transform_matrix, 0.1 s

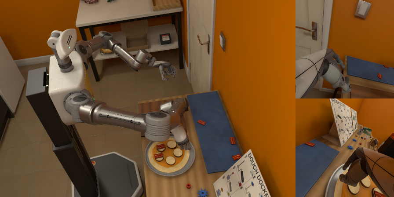R 564 -333 71, 27 -2 -96, -6 -100 0, 6, tips 16 34 133, 17 67 135, 6 47 80, -11 43 71. L 612 147 134, 16 -75 -65, -98 -21 0, 17, tips 16 -27 123, 18 -74 124, 7 -47 80, -11 -43 71. Base. Camera 295 -1196 1330, 8 71 -70, 97 -22 -12
right matrix: 0.961 -0.061 0.269 0.564 -0.058 -0.998 -0.021 -0.333 0.270 0.005 -0.963 0.071; gripper: 0.006; thumb: 0.016 0.034 0.133; index: 0.017 0.067 0.135; middle: 0.006 0.047 0.080; ring: -0.011 0.043 0.071
left matrix: 0.137 -0.978 0.158 0.612 -0.630 -0.209 -0.748 0.147 0.764 0.003 -0.645 0.134; gripper: 0.017; thumb: 0.016 -0.027 0.123; index: 0.018 -0.074 0.124; middle: 0.007 -0.047 0.080; ring: -0.011 -0.043 0.071
base: 0.000 0.000 0.000

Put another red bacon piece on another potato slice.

right matrix: 0.942 -0.028 0.335 0.625 -0.023 -1.000 -0.017 -0.363 0.335 0.009 -0.942 0.072; gripper: 0.005; thumb: 0.016 0.035 0.134; index: 0.017 0.066 0.135; ring: -0.011 0.043 0.070
left matrix: 0.136 -0.978 0.158 0.612 -0.630 -0.209 -0.748 0.147 0.764 0.002 -0.645 0.134; index: 0.017 -0.074 0.124; middle: 0.006 -0.047 0.080
